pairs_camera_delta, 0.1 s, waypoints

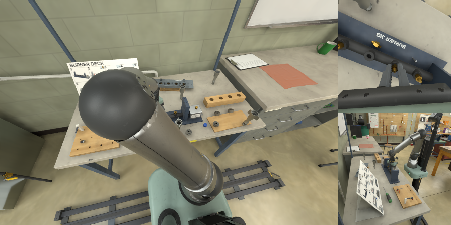R -87 18 693, 0 60 80, -75 53 -40, 13. Base. Camera 635, 0 -60 -80

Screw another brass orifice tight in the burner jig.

position x=+0 y=+0 z=-1 rotation rx=+0.0 ry=+22.7 rz=+29.9 grip=-13 | base forward=+0 left=+0 turn_left=+0.0
